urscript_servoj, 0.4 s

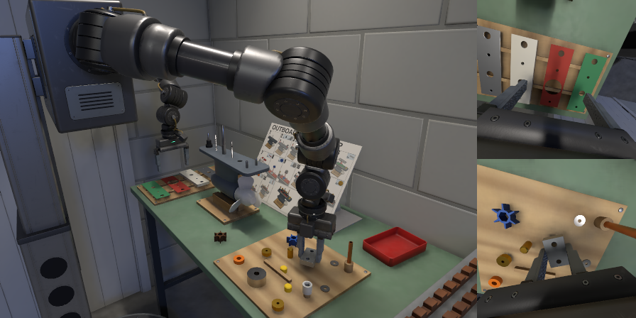R joints 75 52 -122 86 -45 -7 -84, 449 -455 37, 0 0 -100, 47 -88 0, 35. L joints 80 33 -124 121 -59 -26 84, 360 242 97, 0 1 -100, -100 -3 0, 110. Torso joints 855. Base. Camera -77 -959 560, 50 80 -34, 84 -54 -3
servoj([1.3027, 0.9119, -2.1295, 1.5013, -0.7906, -0.1176, -1.4703]) # right
rq_move(173) # right
servoj([1.4028, 0.5760, -2.1696, 2.1041, -1.0228, -0.4587, 1.4723]) # left
rq_move(0) # left
set_torso([0.855])
set_base([0.000, 0.000, 0.0000])

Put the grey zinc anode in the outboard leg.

servoj([1.4684, 0.9419, -2.0631, 1.7649, -1.0124, -0.1693, -1.1488]) # right
rq_move(196) # right
servoj([1.3937, 0.5764, -2.1710, 2.0937, -1.0151, -0.4629, 1.4609]) # left
set_torso([0.859])
set_base([0.000, 0.000, 0.0003])
